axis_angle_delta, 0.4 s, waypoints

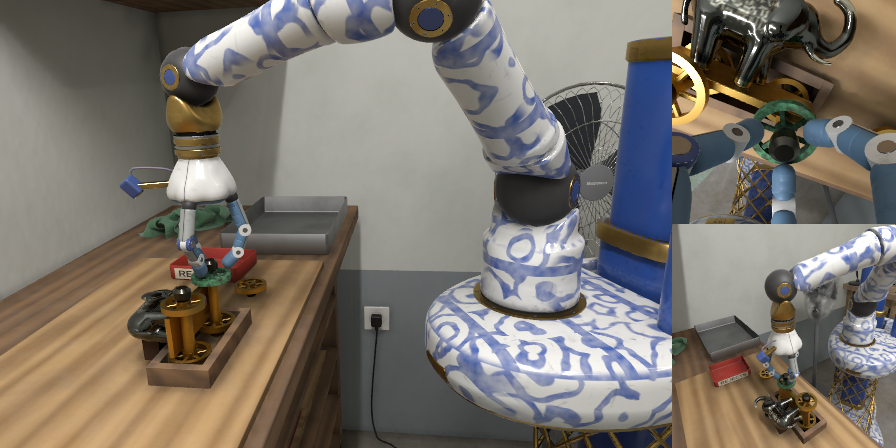R 521 -92 133, 1 1 -100, -49 -87 -1, 33, tips 0 -25 147, 21 12 146, -21 12 146. Base. Camera 512 614 378, -24 -93 -28, -97 26 -3

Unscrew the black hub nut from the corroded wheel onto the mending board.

position: 0.0 -0.1 0.0; rotation: 0.00 0.01 -1.00 52.2; gripper: 3.2; thumb: 0.0 0.2 0.0; index: 0.0 0.0 0.0; middle: 0.0 0.0 -0.1
